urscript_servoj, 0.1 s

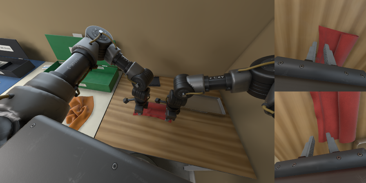R joints 95 4 -119 104 -62 -2 90, 444 -55 848, 0 0 -100, 99 15 0, 34. L joints 95 13 -121 115 -61 -8 107, 419 118 847, 0 0 -100, 99 14 0, 21. Torso joints 745. Base. Camera 122 27 1436, 59 22 -77, 35 -94 0
servoj([1.6500, 0.0731, -2.0695, 1.8175, -1.0747, -0.0415, 1.5685]) # right
rq_move(177) # right
servoj([1.6593, 0.2257, -2.1038, 2.0126, -1.0692, -0.1318, 1.8723]) # left
rq_move(207) # left
set_torso([0.745])
set_base([0.000, 0.000, 0.0000])

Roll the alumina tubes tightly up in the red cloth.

servoj([1.6496, 0.0718, -2.0693, 1.8158, -1.0753, -0.0408, 1.5683]) # right
rq_move(184) # right
servoj([1.6595, 0.2268, -2.1040, 2.0132, -1.0687, -0.1321, 1.8715]) # left
set_base([0.000, 0.000, 0.0004])
